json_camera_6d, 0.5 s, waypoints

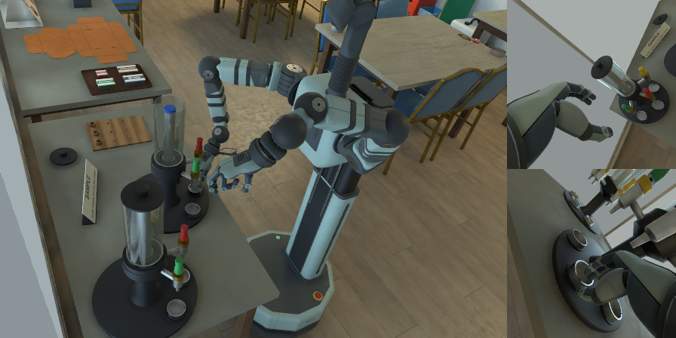R -212 46 1635, -27 83 48, -47 33 -82, 22, tips 13 22 104, 20 57 106, 5 57 105, -8 34 55. L -52 43 925, -15 73 67, 98 3 19, 55, tips 13 -5 104, 20 -73 105, 6 -73 106, -8 -34 55. Base. Camera 1939, 16 -73 -66
{"right": {"position": [-0.212, 0.046, 1.635], "rotation": [0.843, 0.445, -0.302, -0.466, 0.325, -0.823], "gripper": 0.022, "thumb": [0.013, 0.022, 0.104], "index": [0.020, 0.057, 0.106], "middle": [0.005, 0.057, 0.105], "ring": [-0.008, 0.034, 0.055]}, "left": {"position": [-0.052, 0.043, 0.925], "rotation": [-0.119, -0.686, 0.718, 0.982, 0.027, 0.189], "gripper": 0.055, "thumb": [0.013, -0.005, 0.104], "index": [0.020, -0.073, 0.105], "middle": [0.006, -0.073, 0.106], "ring": [-0.008, -0.034, 0.055]}, "base": [0.000, 0.000, 0.000]}

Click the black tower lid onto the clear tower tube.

{"right": {"position": [-0.216, -0.041, 1.665], "rotation": [0.793, 0.490, -0.362, -0.549, 0.316, -0.774], "gripper": 0.044, "thumb": [0.013, 0.011, 0.104], "index": [0.020, 0.067, 0.106], "middle": [0.005, 0.067, 0.105], "ring": [-0.008, 0.034, 0.054]}, "left": {"position": [-0.052, 0.042, 0.925], "rotation": [-0.119, -0.686, 0.718, 0.982, 0.027, 0.189], "gripper": 0.056, "thumb": [0.013, -0.005, 0.104], "index": [0.020, -0.073, 0.105], "middle": [0.006, -0.073, 0.106], "ring": [-0.008, -0.034, 0.055]}, "base": [0.000, 0.000, 0.000]}
